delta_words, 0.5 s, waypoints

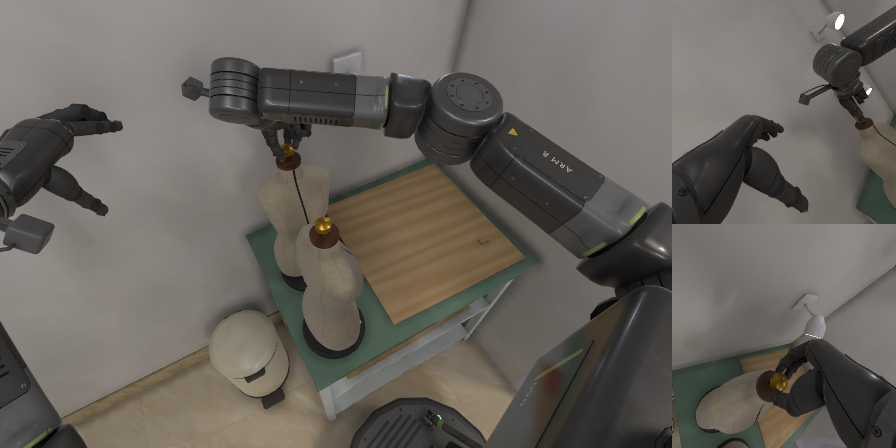R -112 456 536, 3 100 3, 39 -4 92, 22, tips 16 28 124, 24 65 125, 6 65 125, -10 42 57, -22 41 52. L -328 324 352, 9 82 57, -13 58 -81, 96, tips 15 12 123, 21 -106 124, 4 -106 125, -13 -107 122, -28 -104 102. Base. Camera 1640, -3 80 60, 100 3 0

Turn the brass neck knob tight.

R right 1 ccw 6 open 1t500499500i500501500m500501499r500500501l500499501 L right 1 tipaway 0i500500500m500500500
